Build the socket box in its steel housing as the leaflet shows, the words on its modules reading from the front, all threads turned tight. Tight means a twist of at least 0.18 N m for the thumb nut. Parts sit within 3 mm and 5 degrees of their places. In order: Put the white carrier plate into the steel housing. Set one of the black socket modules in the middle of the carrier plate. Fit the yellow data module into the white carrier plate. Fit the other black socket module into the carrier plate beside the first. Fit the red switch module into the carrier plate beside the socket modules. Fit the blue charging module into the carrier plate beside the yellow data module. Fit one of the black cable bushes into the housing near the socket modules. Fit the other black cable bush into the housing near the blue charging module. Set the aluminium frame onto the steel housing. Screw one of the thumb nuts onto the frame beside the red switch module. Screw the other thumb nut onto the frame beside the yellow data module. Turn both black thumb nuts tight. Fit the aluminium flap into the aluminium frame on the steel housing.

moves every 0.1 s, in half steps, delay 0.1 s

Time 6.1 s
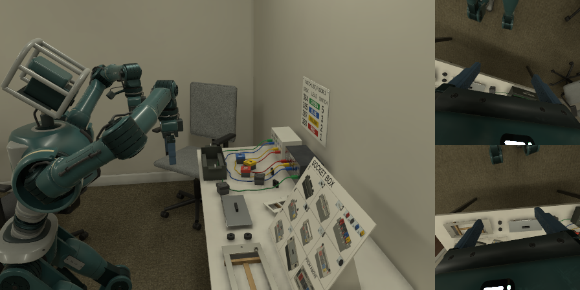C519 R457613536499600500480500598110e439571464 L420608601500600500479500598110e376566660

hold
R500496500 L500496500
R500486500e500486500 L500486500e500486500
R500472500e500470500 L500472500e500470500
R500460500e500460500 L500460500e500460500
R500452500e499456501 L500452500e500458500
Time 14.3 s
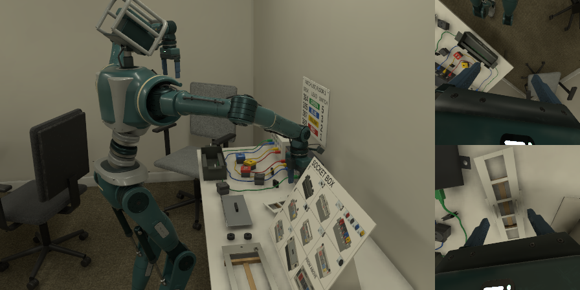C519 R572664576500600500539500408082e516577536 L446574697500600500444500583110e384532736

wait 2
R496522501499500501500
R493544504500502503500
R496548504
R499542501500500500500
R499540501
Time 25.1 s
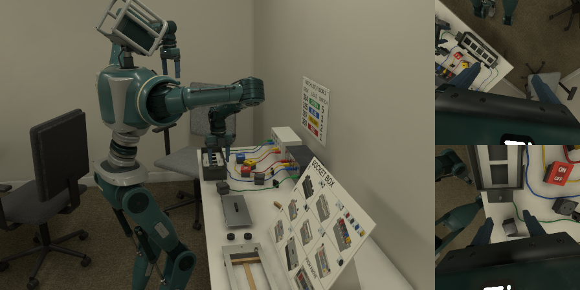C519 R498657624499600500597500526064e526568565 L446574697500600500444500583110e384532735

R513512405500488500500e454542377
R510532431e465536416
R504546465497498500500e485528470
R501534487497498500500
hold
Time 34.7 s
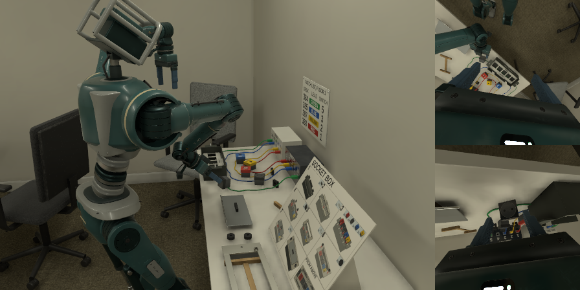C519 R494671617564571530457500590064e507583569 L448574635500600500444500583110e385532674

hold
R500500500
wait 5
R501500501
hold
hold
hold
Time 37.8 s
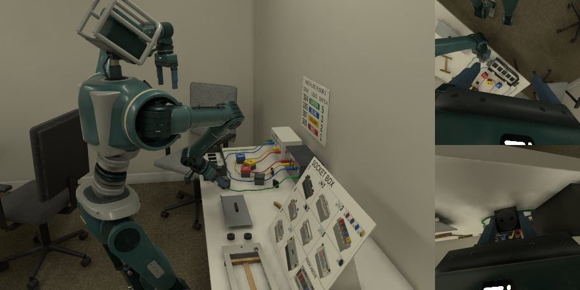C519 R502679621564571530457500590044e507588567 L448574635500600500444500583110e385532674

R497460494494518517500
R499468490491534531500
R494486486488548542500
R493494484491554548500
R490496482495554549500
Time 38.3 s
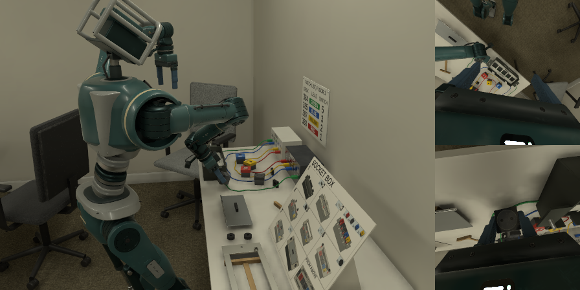C519 R500673618544590505490500600044e513585562 L448574635500600500444500583110e385532674

R490496482501552550500
R490498484507552550500
R490500487511552548500
R490502490515552547500
R490500493521554544500
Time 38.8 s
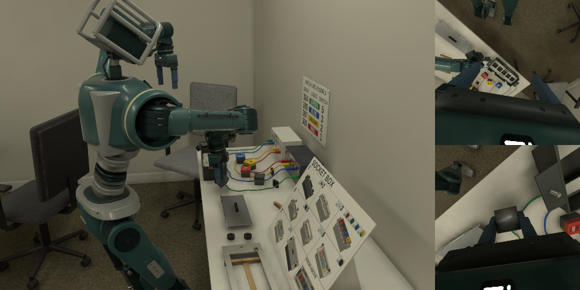C519 R498672614499600500540500592044e521591547 L448574635500600500444500583110e385532674

R492500494525552543500
R493500496528552540500
R494502497532552536500
R497504500538552533500
R500508503538550530500
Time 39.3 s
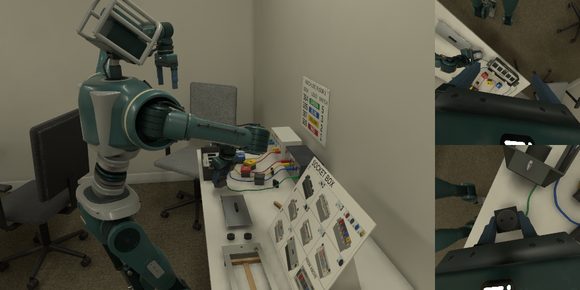C519 R496673613472589536579500561044e525601523 L448574635500600500444500583110e385532674

R501518504531538520500
R500528503520524511500
R499522501510512504500
hold
hold
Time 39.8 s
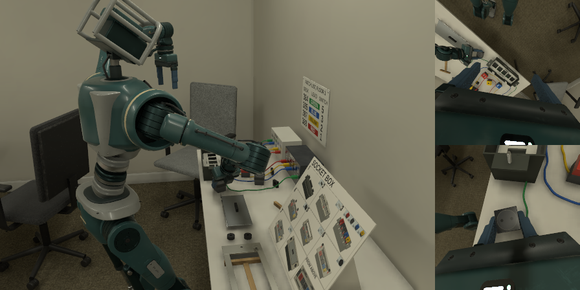C519 R496677614473578556590500543044e522608513 L448574635500600500444500583110e385532674

hold
R500500500500500500514
hold
hold
hold
hold
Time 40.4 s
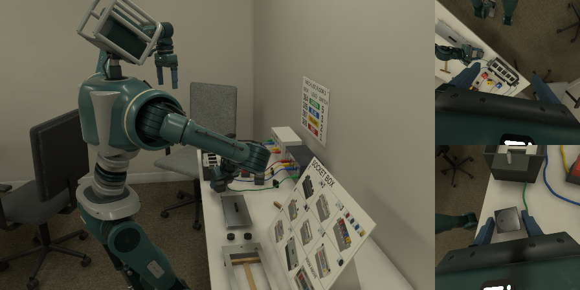C519 R496677614473578556590500543058e522608513 L448574635500600500444500583110e385532674

hold
R503464497 L516528493500488500460
R509428492497500500500 L531558486500474500460
R523414472490504496500 L541576482500466500460
R537414452484508493500e519434462 L545584478500462500463e551494492
R541416442482510493500e514430458 L547588476500460500500e558492488
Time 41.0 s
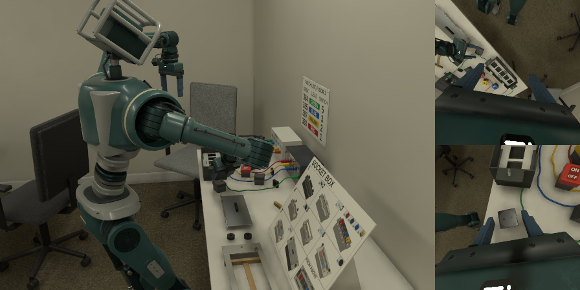C519 R500662609476582553591500541058e526597507 L455587632500600500428500570087e395532673

R544418439480510494500 L548586478500460500500e564498488
R544418439480510494500 L547586479500462497500e568504486
R546416438480510494500 L548588478500460497500e574508483
R544418439480510494500 L547586476500460500500e576512481
R546416438480510494500 L548588478500460500500e578518476
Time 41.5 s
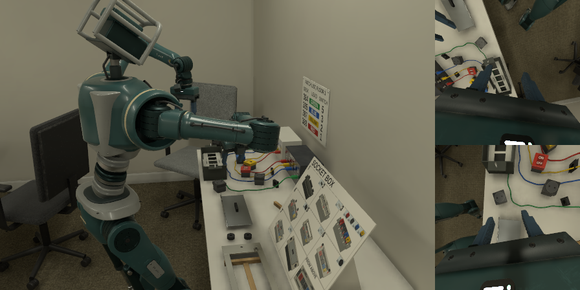C519 R512639593487591539595500532058e527581496 L468611626500600500408500538064e415533669

R543416438480510494500 L548586478500462497500e577524475
R544414437480510494500 L548588478499462499500e577528472
R544416439479510496500 L548586478499460499500
R546416438479510496500 L548588478500460500500
R546416438480510497500 L548588478501460499500
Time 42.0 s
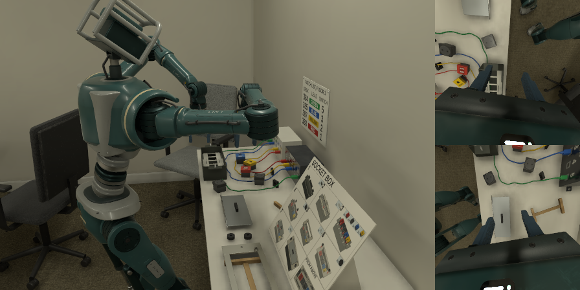C519 R523619578494597525597500524058e525571489 L480633621500600500400500506064e432539662

R544416437480510497500 L548586478500460497500
R544414437480510497500 L548586478499460499500e557568472
R541416439480510497500 L548584478499462499500e550576476
R537426446480508497500 L541574479500468500500e541566473
R529442458484508498500e494468503 L533556485501474499500e528556480
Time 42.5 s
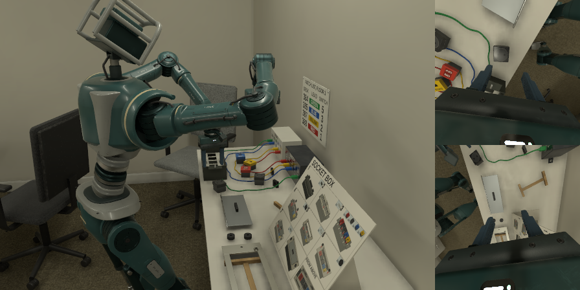C519 R536593559499600506599500514058e522561486 L494659614499600500406499466064e451560652

R516468476e494474503 L517530492500484497500
R507490493496500499500e497490500 L506510497
hold
R501502501500500500500
R499500501
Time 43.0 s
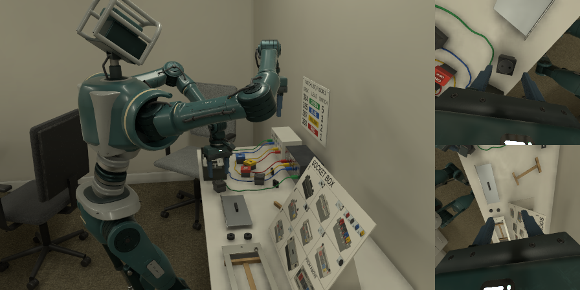C519 R539588555500600500599500511058e521558486 L497665613500600500410500457064e452564651

hold
R500500500
hold
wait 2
L501524504501500501500
L503546509e504554507
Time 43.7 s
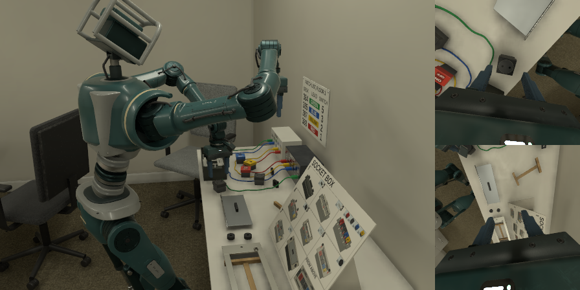C519 R539588555500600500599500511058e521558486 L497665613500600500410500457064e452564651

L501554507500500503500
L500546506
L500526500
hold
hold
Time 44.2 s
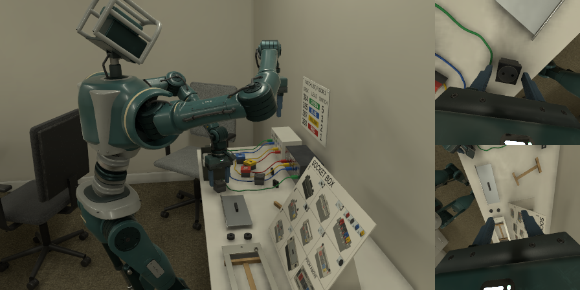C519 R539588555500600500599500511058e521558486 L497676614499600500410499457064e453575652

L500500500501500499460
L500500500500500500460
L499500499500500500460
L500500500500500500460
L500500500500500500460
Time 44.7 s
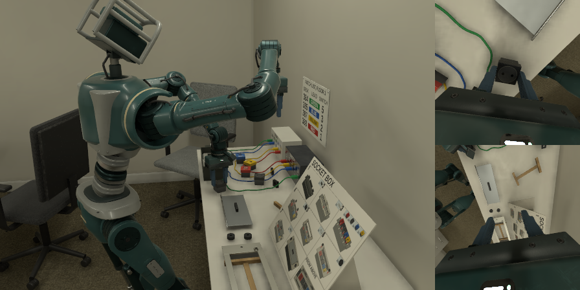C519 R539588555500600500599500511058e521557486 L497676614499600501410499457045e454574651

L500500500500500500490
L500500500500500500490
L500500500500500500490
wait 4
L500464500
L500428503
L499408513
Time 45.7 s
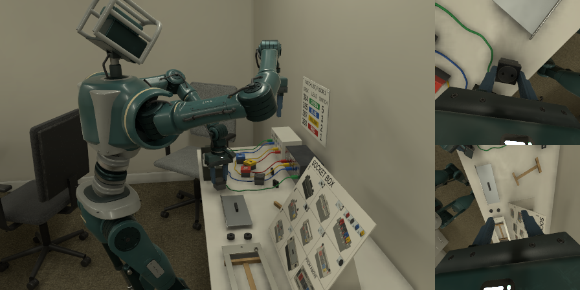C519 R539588555500600500599500511058e521557486 L497668614499600501410500457044e452569653

L497404525501496501500
L497414542500482500500
L495432561499464501500
L492456581499446501500
L492474592500434500500e457478534
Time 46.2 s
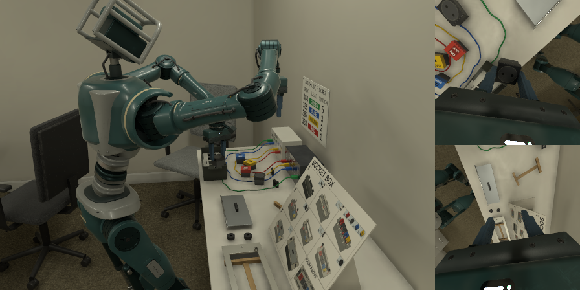C519 R539588555500600500599500511058e521557486 L496648628499600500423499436044e442557663

L491488599500432500500e456488535
L489496603500436500500e452514545
L489500606500438500500e453520544
L488502607500436500500e456522538
L491504605503436500500e459524532
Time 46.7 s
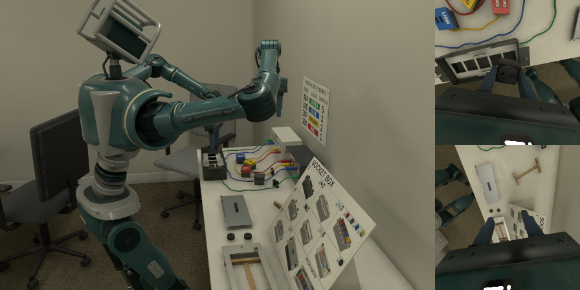C519 R539587555500600500599500511058e521558486 L493646653499600499469499405044e431557672

L491514596503438500500
L494534562500460500500
L498550530
L500536508
L499514501501500499500
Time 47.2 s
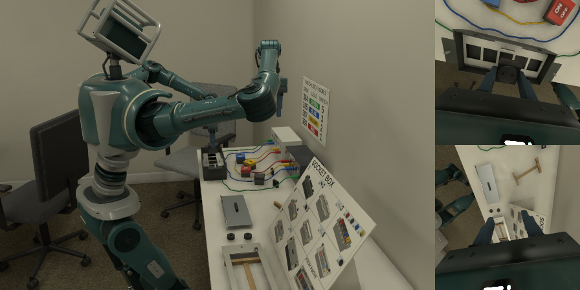C519 R539588555500600500599500511058e521558486 L491655670499600499505499400044e426566677

L500500500
L500498500500500500500
hold
hold
hold
hold
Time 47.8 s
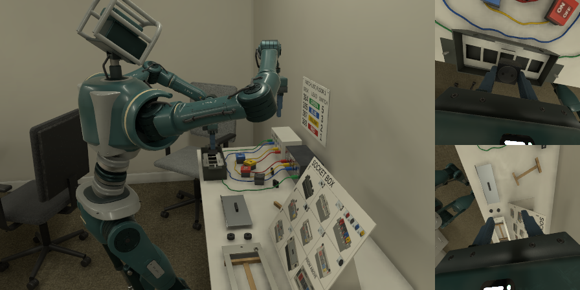C519 R539588555500600500599500511058e521558486 L491655670500600500506500400044e425566677

hold
L500528503
L499552507501502499500e500546506
L497556506
L499542501
L500534500
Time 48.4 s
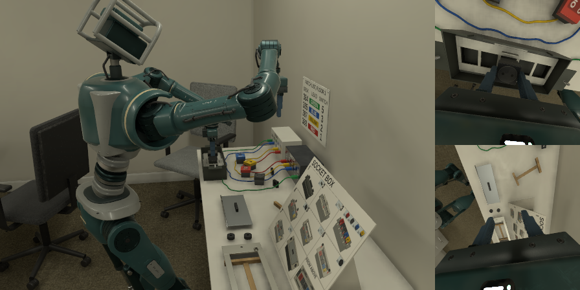C519 R539588555500600500599500511058e521558486 L491665671500600500505500400044e426574677

L500530500
L500532500
L500532500
L500522500
hold
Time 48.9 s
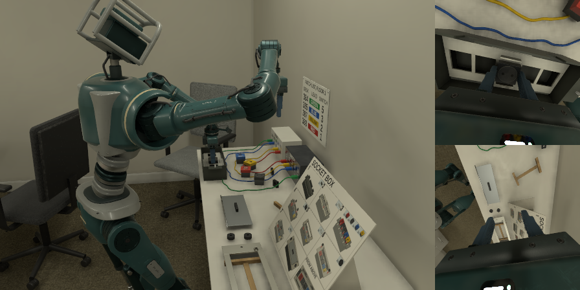C519 R539588555500600500599500511058e521558486 L491673671500600500505500400044e428578677

L500504500
hold
L500504500500498500511
hold
hold
hold
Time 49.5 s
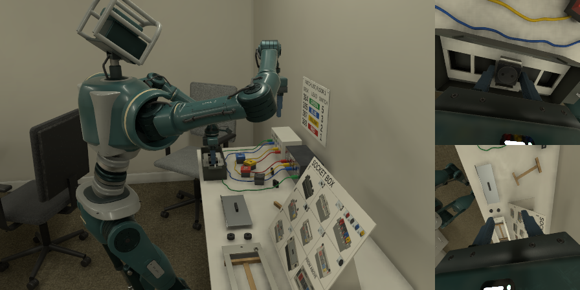C519 R539588555500600500599500511058e521558486 L491674671500600500506500400055e428579676

hold
hold
L500466500
L499434499500496500509
L499426493500474500500
L499438487500450500500
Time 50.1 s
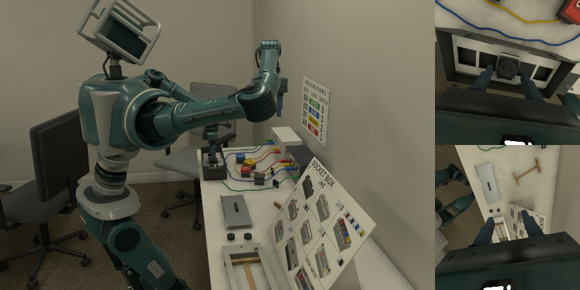C519 R539587555500600500599500511058e521558486 L490663671500600500514500401064e425572678

L500450486500444500500
L500462489500450500500e497466497
L500478494499470501500
L500494497499490501500
hold
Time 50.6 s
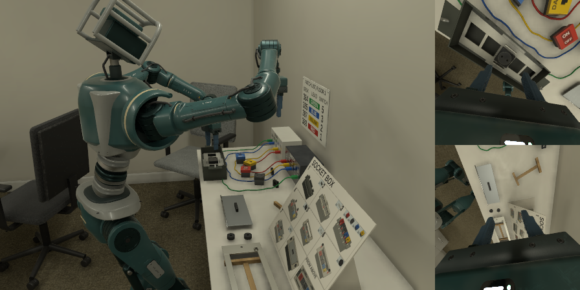C519 R539588555500600500599500511058e521558486 L491654668500600500547500412064e424566678

L500502500500500500500
L500500500
B501501499
B508504490
L500500500 B521511474
B535517458
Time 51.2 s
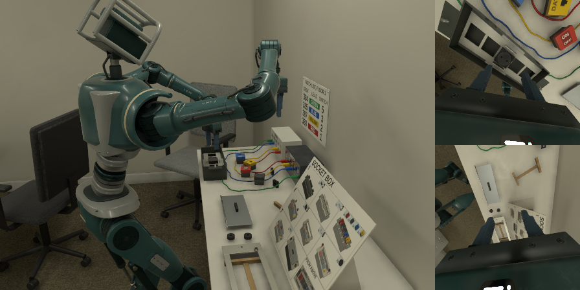C519 R540587554500600500600500509058e521558486 L494654669500600500546500411064e431566681

B544521447
B548523443
B546522445
B538518454
B524512470
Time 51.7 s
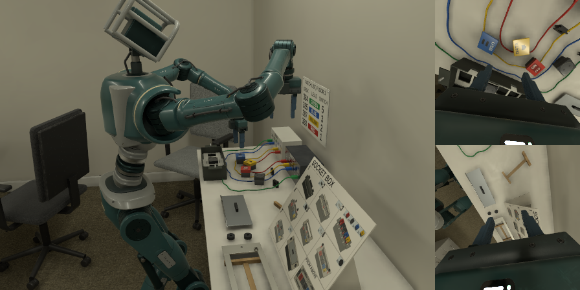C519 R552588551500600500599500489058e520558487 L530654672500600500527500404064e470566696

B509505487
hold
hold
hold
hold
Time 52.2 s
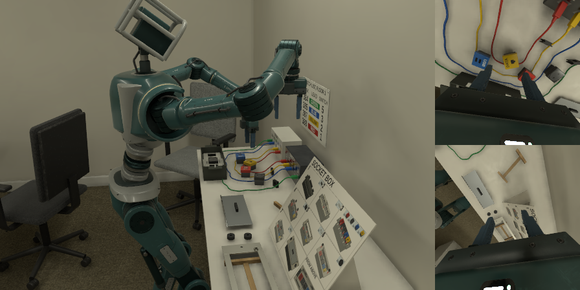C519 R553587549500600500599500486058e519558487 L535654671500600500523500403064e474566697

hold
hold
L500520492500476500500
L500542483500450500500
L497550480500442500500e516532490
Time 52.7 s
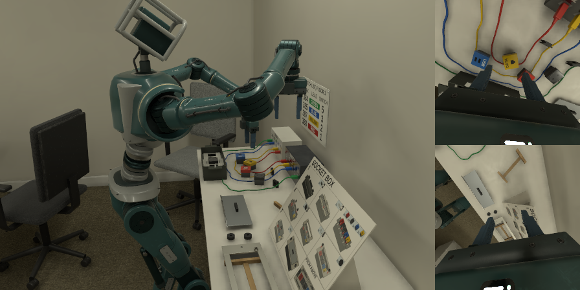C519 R554588549500600500599500486058e519558487 L536657670500600500535500406064e476568696

L499544482500446500500e507534496
L499526487500468500500
L499510496500488500500
hold
hold
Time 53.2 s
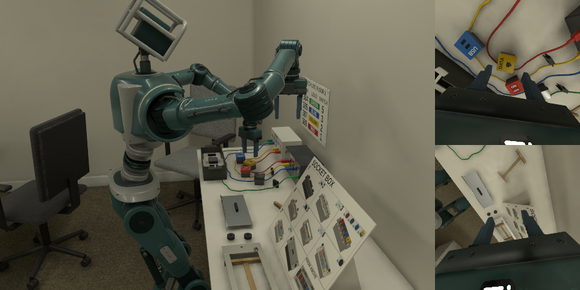C519 R554588549500600500599500486058e519558487 L535665667500600500563500422064e477572695

hold
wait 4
L501524504
L501546507
L500554506499502501500
L501546501
